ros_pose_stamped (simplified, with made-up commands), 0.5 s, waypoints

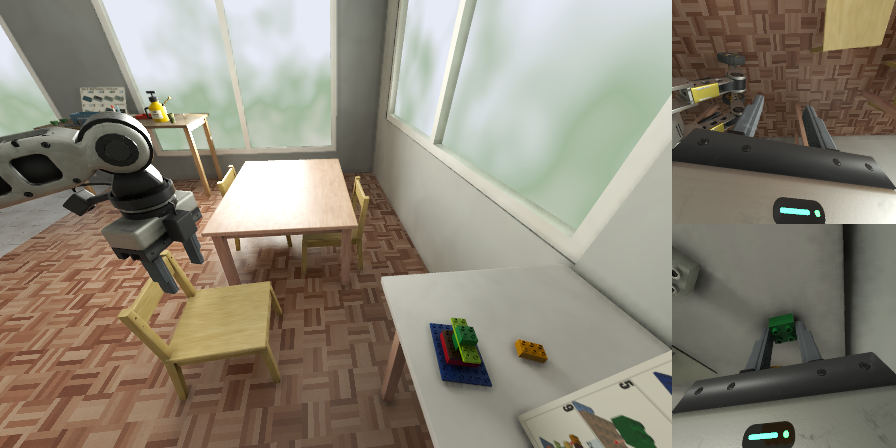R 45 -723 762, -21 -1 -98, 5 -100 0, 33. L 383 292 993, 1 0 -100, 100 -5 1, 55. Base. Camera 128 10 1281, 82 9 -57, 11 -99 0
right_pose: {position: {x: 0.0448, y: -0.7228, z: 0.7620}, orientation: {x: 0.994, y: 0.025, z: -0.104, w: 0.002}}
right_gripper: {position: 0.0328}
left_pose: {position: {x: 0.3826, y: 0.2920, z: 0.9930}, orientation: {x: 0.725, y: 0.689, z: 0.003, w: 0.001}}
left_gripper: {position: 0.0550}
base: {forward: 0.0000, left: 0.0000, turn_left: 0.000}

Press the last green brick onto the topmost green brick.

right_pose: {position: {x: 0.0499, y: -0.7203, z: 0.7808}, orientation: {x: 0.994, y: 0.025, z: -0.104, w: 0.003}}
right_gripper: {position: 0.0206}
left_pose: {position: {x: 0.3825, y: 0.2921, z: 0.9927}, orientation: {x: 0.725, y: 0.689, z: 0.003, w: 0.001}}
